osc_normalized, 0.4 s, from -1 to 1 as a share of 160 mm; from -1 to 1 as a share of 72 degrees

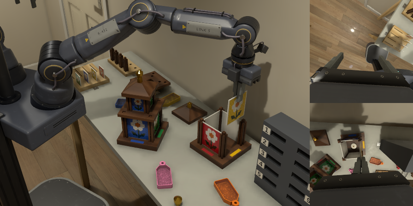R 300 -757 246, -1 1 -100, -25 -97 -1, 2. L 401 381 335, 0 0 -100, 0 -100 0, 110. Base. Camera -635 -1119 885, 67 49 -56, 57 -82 -4

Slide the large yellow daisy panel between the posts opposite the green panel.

[-0.005, 0.001, -0.092, 0.000, 0.000, 0.000, 1.00, 0.001, 0.002, -0.001, 0.000, 0.000, 0.000, -1.00, 0.000, 0.000, 0.000]
